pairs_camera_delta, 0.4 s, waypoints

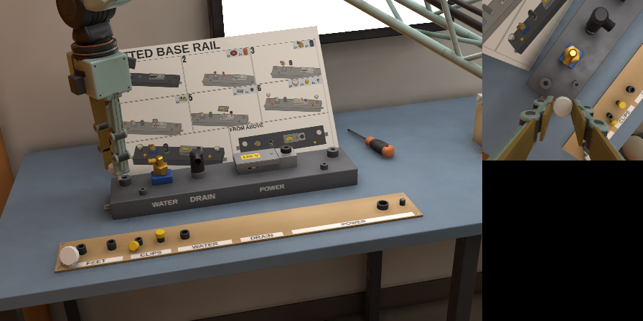R -273 0 1261, 7 90 44, 62 31 -73, 36. Base. Camera 677, -6 -89 -45

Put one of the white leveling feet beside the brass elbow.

position x=-1 y=-21 z=+43 rotation rx=-1.7 ry=-29.1 rz=-14.0 grip=-6 | base forward=+0 left=+0 turn_left=+0.0
